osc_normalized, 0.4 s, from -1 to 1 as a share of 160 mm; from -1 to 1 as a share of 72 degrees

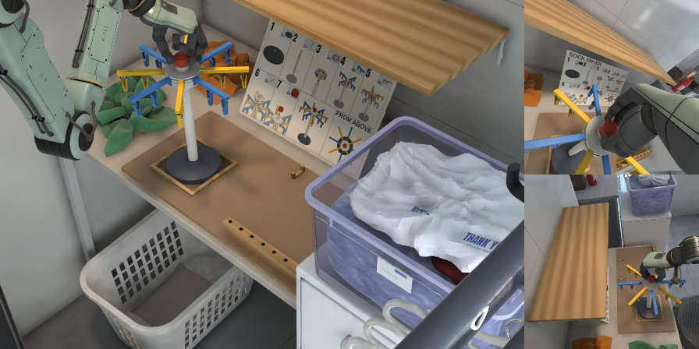R 474 269 355, 0 1 -100, 96 -27 0, 27, tips 19 31 149, 31 78 150, 8 77 150, -13 50 69. Camera 22 -1264 1437, 28 68 -68, 91 -41 -3

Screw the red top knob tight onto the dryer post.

[-0.001, -0.005, 0.002, -0.003, 0.003, -0.076, 0.48, -0.003, -0.056, 0.008, 0.007, 0.034, 0.007, -0.003, 0.041, 0.010, 0.000, 0.001, 0.006]
